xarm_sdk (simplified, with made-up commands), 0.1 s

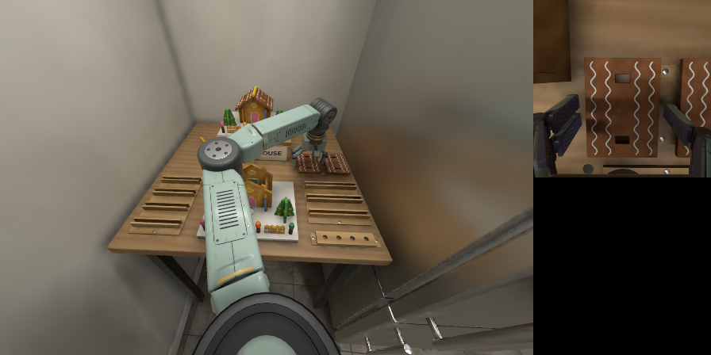R 846 -178 29, 21 -1 -98, -4 -100 0, 106. Base. Head 0 43. Camera 239 0 503, 73 0 -68, 0 -100 0
arm.set_servo_cartesian([845.6, -178.1, 28.9, -180.0, -12.1, -2.5])
arm.set_gripper_position(753)
base.move(0.0, 0.0, 0.0)
head.move(0.0, 43.0)

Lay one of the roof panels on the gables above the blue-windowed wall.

arm.set_gripper_position(632)
base.move(0.1, 0.0, 0.0)
